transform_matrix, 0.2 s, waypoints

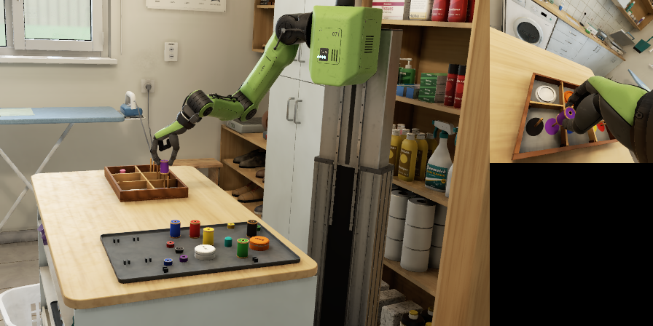R 428 -406 105, 2 -2 -100, 53 -85 2, 20, tips 16 28 124, 24 64 126, 6 61 126, -10 43 56. Base. Camera 1788 928 574, -78 -58 -24, -60 80 5
matrix: 0.850 0.527 0.018 0.428 0.528 -0.849 -0.015 -0.406 0.007 0.022 -1.000 0.105; gripper: 0.020; thumb: 0.016 0.028 0.124; index: 0.024 0.064 0.126; middle: 0.006 0.061 0.126; ring: -0.010 0.043 0.056
base: 0.000 0.000 0.000

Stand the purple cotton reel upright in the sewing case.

matrix: 0.816 0.578 0.019 0.427 0.578 -0.816 -0.014 -0.405 0.007 0.022 -1.000 0.085; gripper: 0.005; thumb: 0.017 0.040 0.121; index: 0.023 0.058 0.124; middle: 0.006 0.056 0.124
